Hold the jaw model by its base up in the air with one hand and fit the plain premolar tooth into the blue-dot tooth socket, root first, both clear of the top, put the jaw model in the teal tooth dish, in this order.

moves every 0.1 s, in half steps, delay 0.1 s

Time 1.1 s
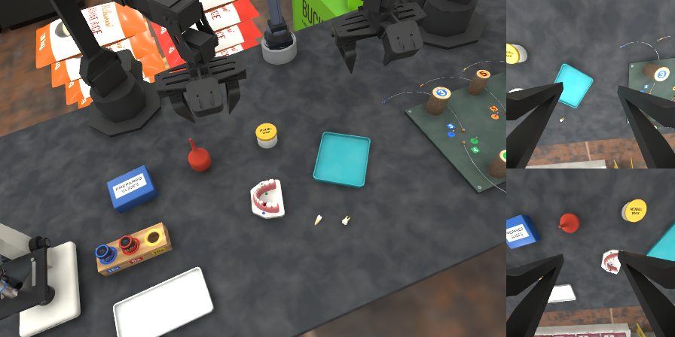C556 R464621362499600501598500522066 L540621383501600501598499522066

R500486500497500497500 L500480500497500503500
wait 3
R510492493500486492500 L488490474492508507500
R519496488500470487500 L476498449486516510496
R534502480500452479500 L461506418479524513500
R544508474500438473472 L450512396475530516496
R555512469497428468500 L444514381472534517500
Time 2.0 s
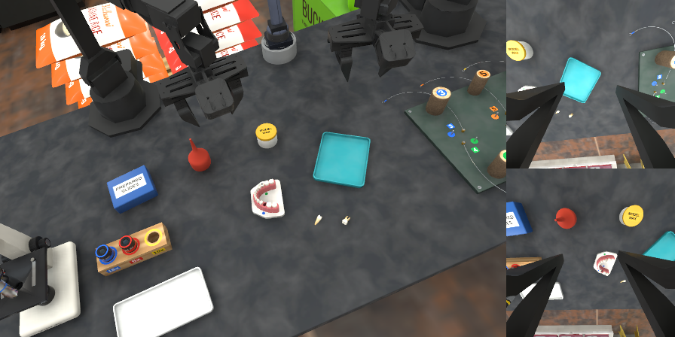C556 R466622360504600503592495539066 L537623376497600496599503513058

R561516465493422464500 L441518374469536516496
R562526463489420464500 L443522371467536516500
R562536463487418462500 L443530373465536515496
R562542463480420462500 L448540374462536513500
R560548463474422462500 L448550376460538512496
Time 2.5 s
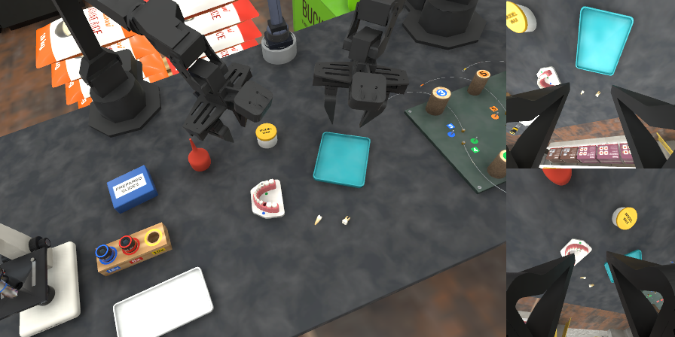C556 R477628355524597507553481583038 L525630353485597479598512485050

R555560467468424464500 L452560383457540509500
R547568469465428467500 L455568390454540507496
R536572475462436470500 L456568402454540506500
R528570481463446475500 L460564414453536504496
R519562488469458480500 L465550431459530504500
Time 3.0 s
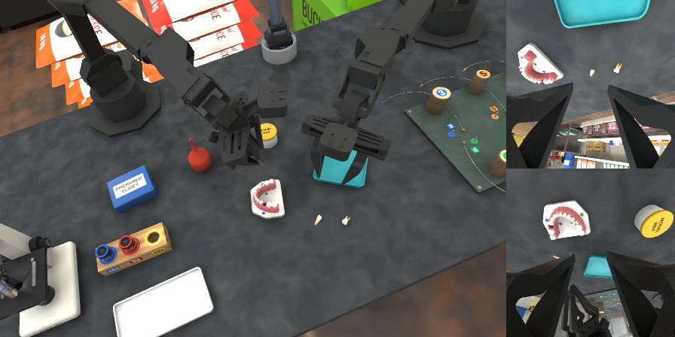C556 R487641349543590503499497600038 L516647333473588461589507455038

R510556493475470487500 L473538445468522503496
R505544496483482491500 L483534463478514502500
R501534498489490493500 L491526476486508502496
L493508485
L497498490494502502496
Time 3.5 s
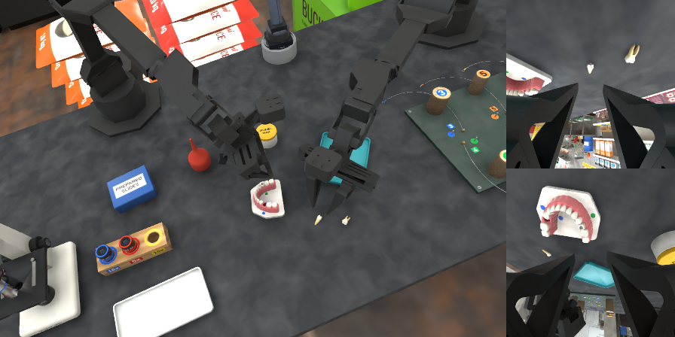C556 R489651348550587499481512597038 L512657325467580451582499443030

hold
L500486494496500501496
hold
R499502498 L501484496496500501497
R500516492498504499500 L501494498499500502500
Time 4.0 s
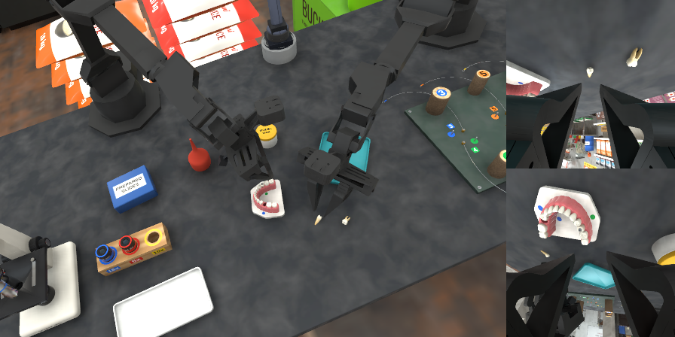C556 R489652348550587499481512597038 L512659324467580451582499443019

R498534488496506499500 L500506500501500504500
R498542488 L499508498503500503500
R498544492 L499508496501500504500
R498536494 L498502494
R499528496 L498488492497498505500
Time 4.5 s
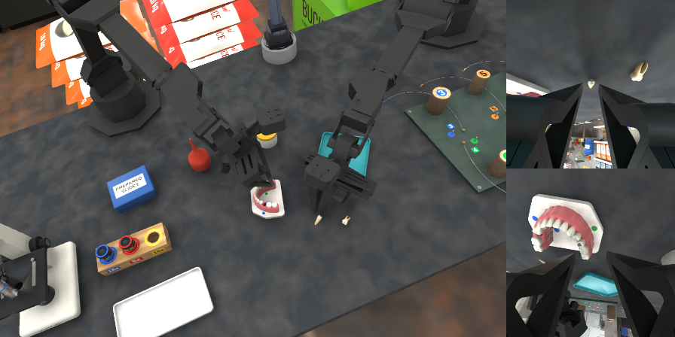C556 R488659347550587497482514597038 L512664325467582453582501443019

R499516498
hold
L500480492
hold
R499498498
R499500496 L500484492
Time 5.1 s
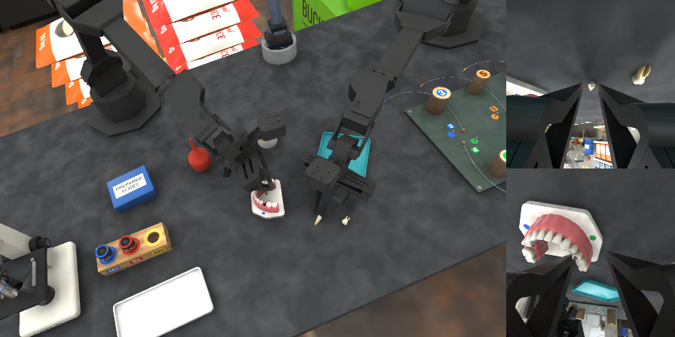C556 R488662346550587497483514598038 L512664325466582453582501443019

R499504496498502499500 L499486490
R498504494 L499488490
R500504494
hold
hold
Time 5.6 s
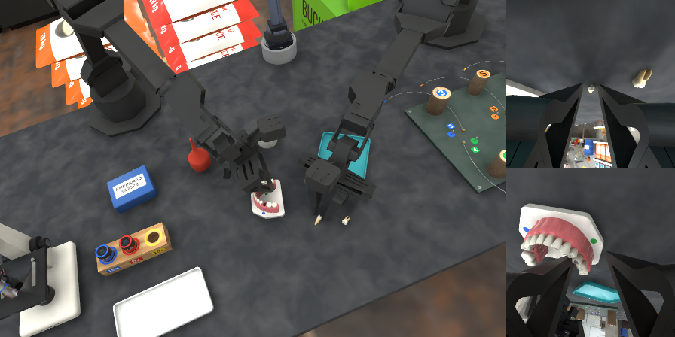C556 R488663346550587496483514598038 L512665325466582453582501443019

hold
R501496498499502498462 L497482490495500504496
hold
L499482490497500503496
L500482492497500503496
L500482492497500503496
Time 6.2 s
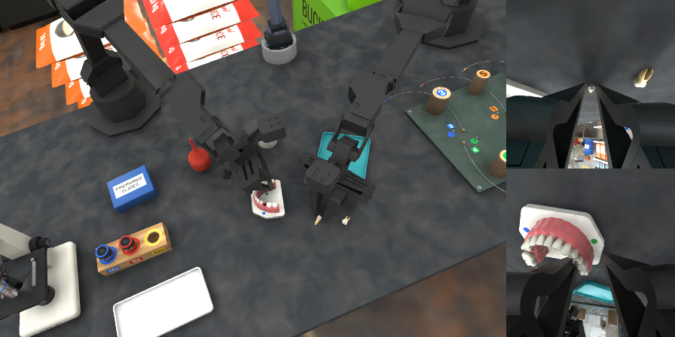C556 R488663346550586495484515598026 L511665325466581453582501443014

L500482492497500503497
hold
L498482494497500503497
hold
hold
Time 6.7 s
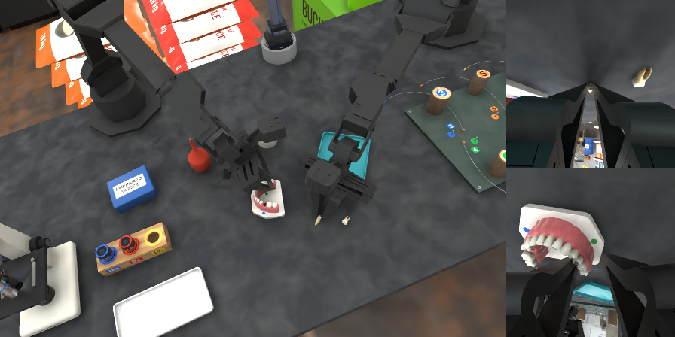C556 R488663346550586495484515598026 L512665325466581453582502443008

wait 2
R505472494497500497500 L497442490493498506500
R508450493494500495500 L497406489490498509500
R510434493494500493500 L499386490491494511500
R513422494 L502370493494492514500
R517406495491498490500 L506364500504482520500
R522398496 L516372512516472525500
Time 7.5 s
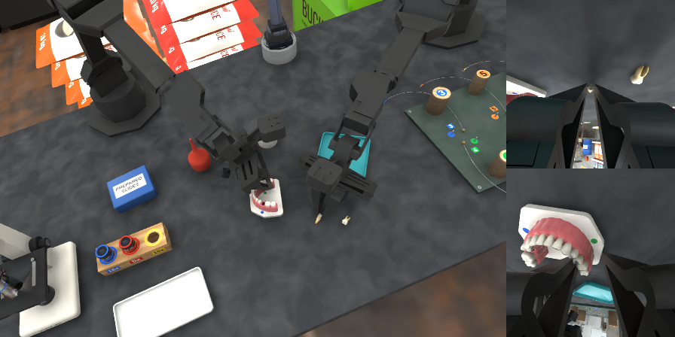C556 R488662346549587497484513598026 L512662325466582453583503445008

R529392500491496490500 L524376518526462530500
R537394506491494490500 L529372521533456534500
R547410517492492494500 L538366522541448538500
R558430526493492496500 L545360524546444541500
R571438535 L551348524548438542500
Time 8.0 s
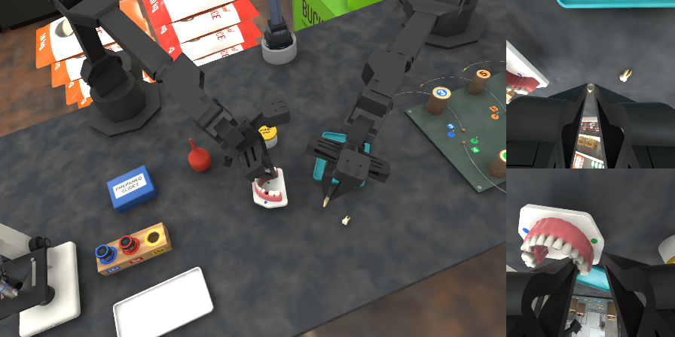C556 R491653348549587498482513597026 L516653330464586465592527471008

R582446542494494493500 L556340525552434543500
R593460545494492493500 L559344528556430542500
R598474550 L560352532560430540500
R604484554495492497500 L560366540563432537500
R605486558497492497500 L558378547565434535500
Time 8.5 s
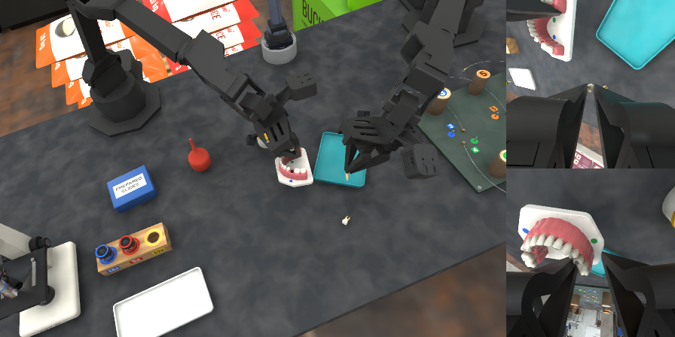C556 R505647356550587498478515596026 L527639336456589486582546533008

R601484557497492497500 L550396556568436532500
R593482552 L541416559567438530500
R582480542496494495500 L525432555562444527500
R573480534 L509444550555452523500
R561478528496494495500 L493454546543462518500
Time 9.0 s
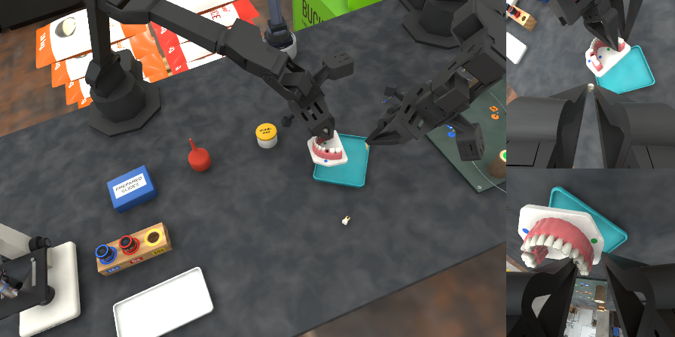C556 R522647367549587499475515596026 L536630346442581506547527584008

R549478525 L482460543532474516500
R539476520 L479462535518482511500
R531478514497498497500 L479460527507490508500
R523478508 L483456520
R518478503 L487450512
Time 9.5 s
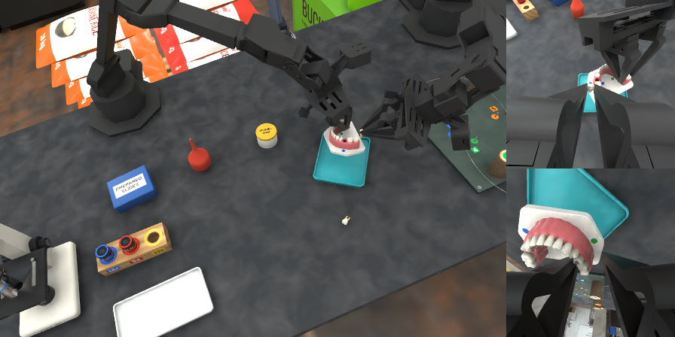C556 R530647372549587500472516595026 L534633353435574516528504596008

hold
hold
L487454512490500503500
L481462520491502497500
L475468526492504494500
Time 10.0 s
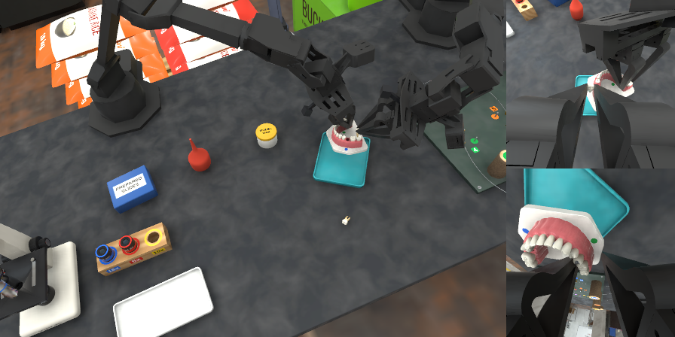C556 R531647372549587500472516595026 L533634354435574516528503596008

L475472526492504494500
L481486520495504497500
L489502514496502499500
L494502508496502501500
L495496504
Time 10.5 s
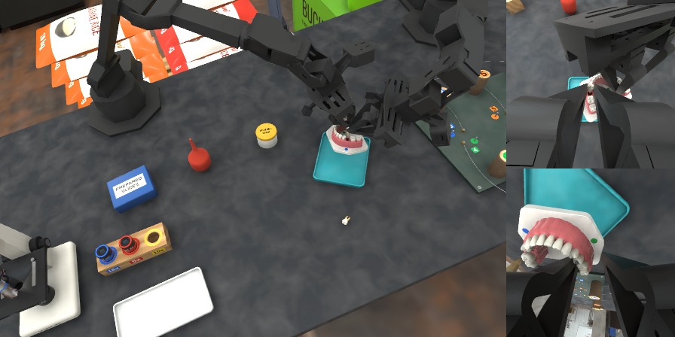C556 R531647372549587500472516595026 L529638358439577519530501595008

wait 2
L496482495
L499484490495500504500
L499490490
L500496492497498503500
L500500494497498503500
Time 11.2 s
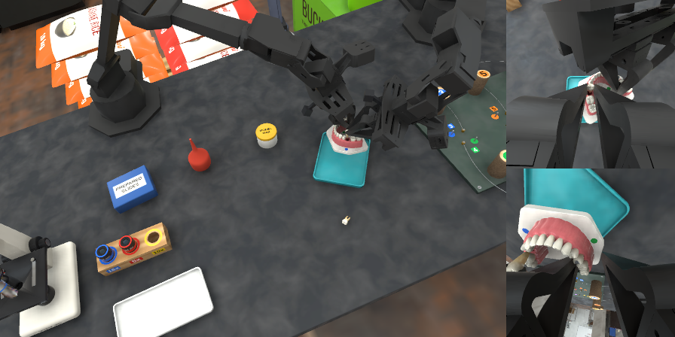C556 R531647372549587500472516595026 L529640359440577519531501595008

L501504496
L501506498
L501504498
hold
hold
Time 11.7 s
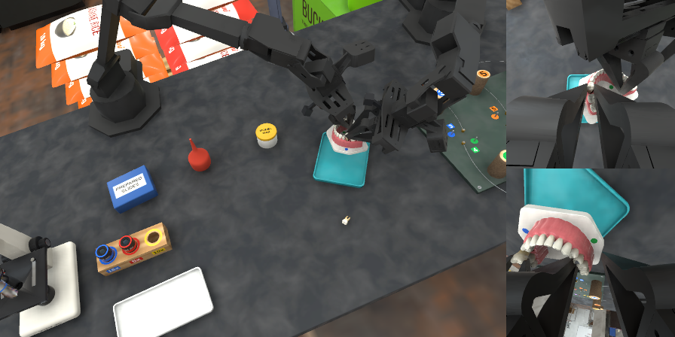C556 R531647372549587500472516595026 L529642358439577518531502595008

hold
hold
L501496498
L501498498
L503498497
L503500497
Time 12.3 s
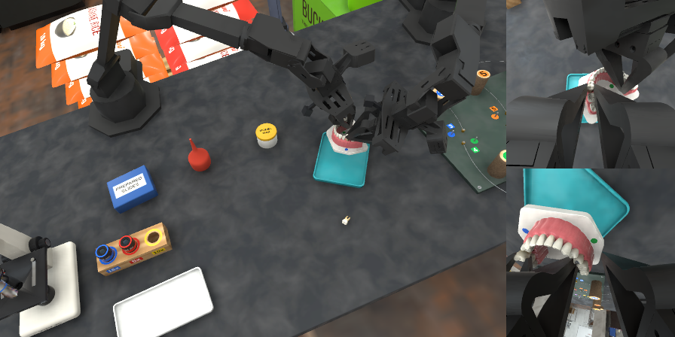C556 R531648372549587500472516595026 L529642358439577518531502595008

hold
hold
L503496497498500501500
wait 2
L503492497
L503488497498500501508
hold
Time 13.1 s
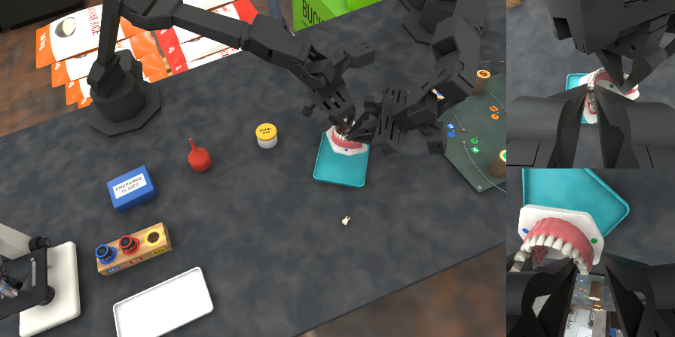C556 R531648372548588500472516595026 L529643358439577518531503595008

hold
hold
L501486496
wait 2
R508474500 L502454493492498502500
R508476500 L505426490489498503500
L515412487
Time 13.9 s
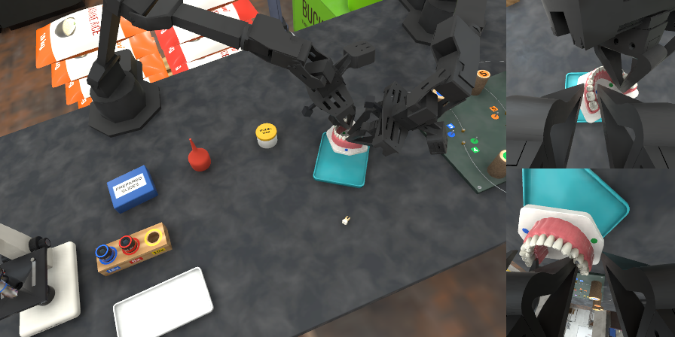C556 R531648372548588500472516595026 L530643358439577518531502595016

R508478500 L524402482
R508480500 L535398479485500507500
R508482500 L548400477
R510482497498504492500 L561404486487500506500
R510484493500510492500 L572404497489500503500
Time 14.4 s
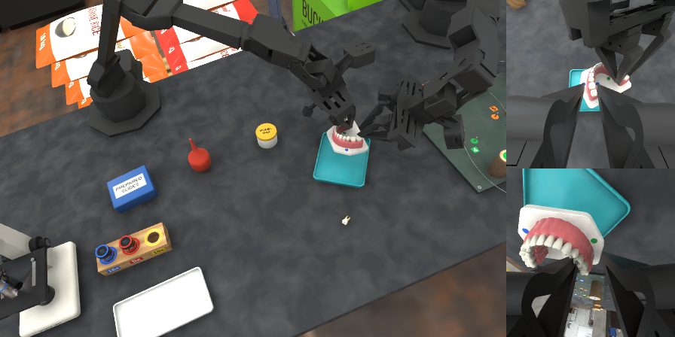C556 R532648372549587499472516595026 L535637356439578518531502595016

R511486486500518494500 L577406512490500503500
R509490483503524495500 L577416527
R511498480505530494500 L570424531
R513502480505532494500 L559432530
R509512483503532495500 L545438524
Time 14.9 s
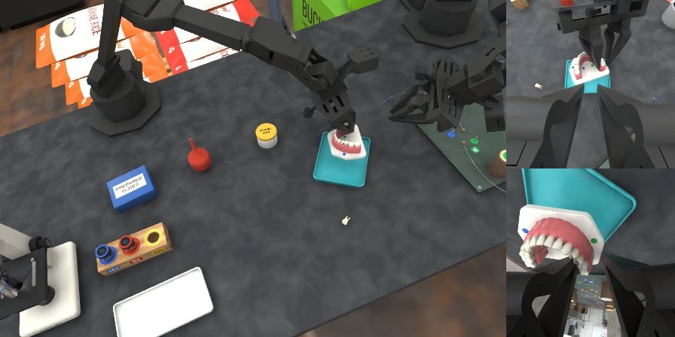C556 R532649370550587494487514598026 L549629358440578518531502595016

R505522488503526497500 L533442519
R502522493501518498500 L520448513
R501520498501512498500
R502510499
L506458505
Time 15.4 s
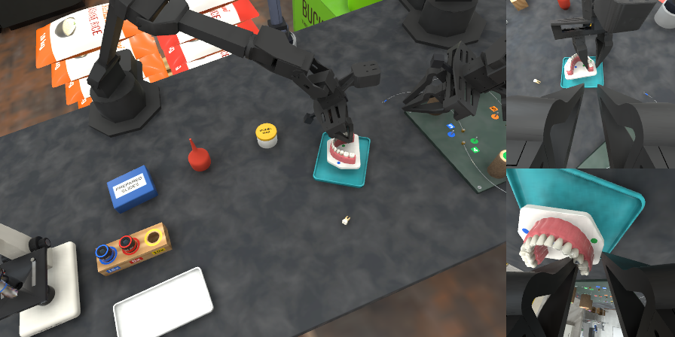C556 R533655367549587489502511599026 L554626361439578517531502595016

hold
hold
R503504503499498498500
R504520505500498500500
R502528506500496500500
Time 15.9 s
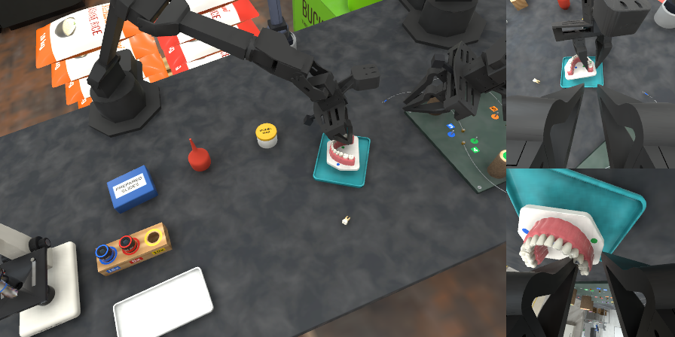C556 R533656367549587489503511599026 L554626361439578518531502595016

R502526506500496500500
R503516503
R502508501500498500500
hold
hold
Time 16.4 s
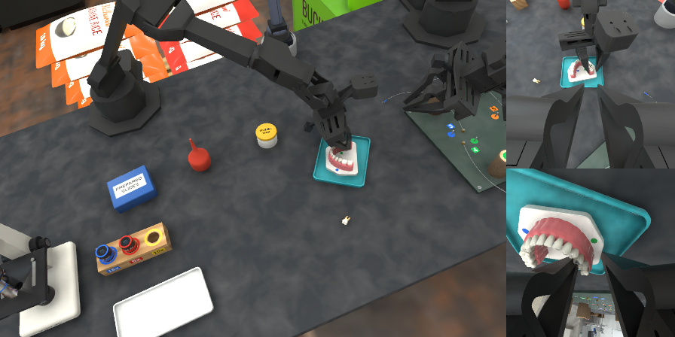C556 R532662368547588490501510599026 L554626361439578518531502595016

hold
R504486501499500496512
R504478501
R504470501
R506460500498500494500
R510444499497500490500
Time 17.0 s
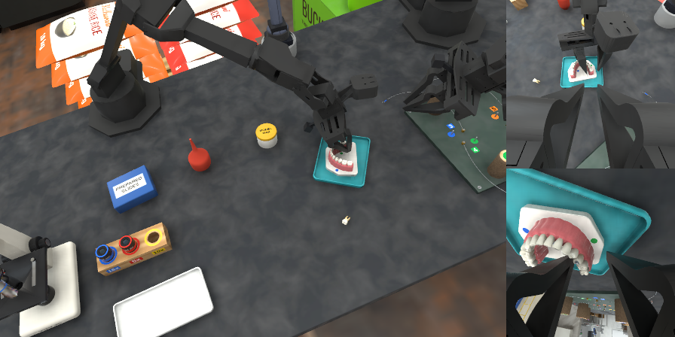C556 R532662368547588490501510599038 L554626361439578518531502595016

R514424498495500489500
R516408497
R515394500
R511382501
R503376503496502487500
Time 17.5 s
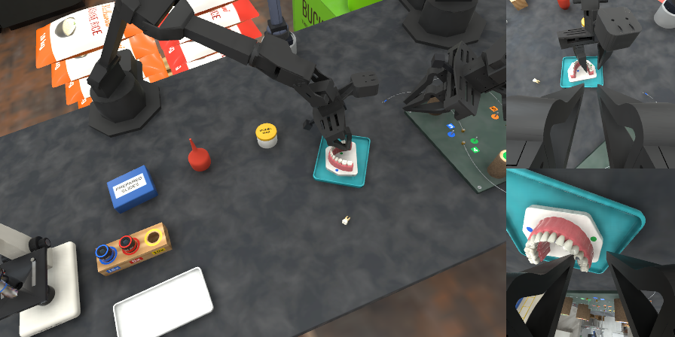C556 R532660369545589490501510599038 L554626361439578518531502595016

R489372505
R478368509
R468370512
R466378510495500491500
R473398508
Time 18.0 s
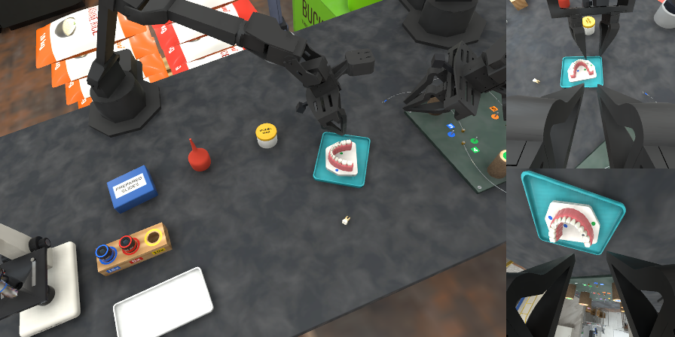C556 R528647370547588490502510599038 L554626361439578518531502595016

hold
hold
hold
hold
hold
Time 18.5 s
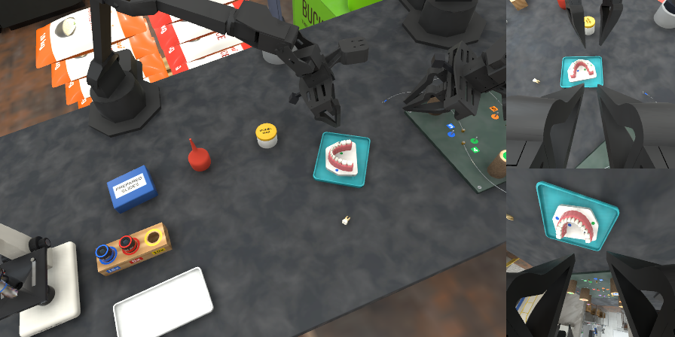C556 R525642371546588490501511599038 L554626361439578518531502595016

hold
hold
hold
hold
hold
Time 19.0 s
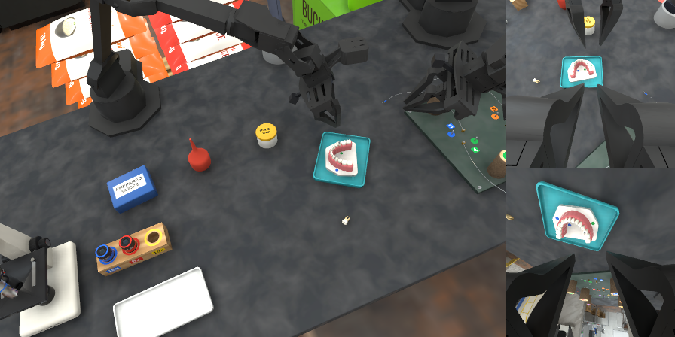C556 R525642371546588490501511599038 L554626361439578518531502595016

done
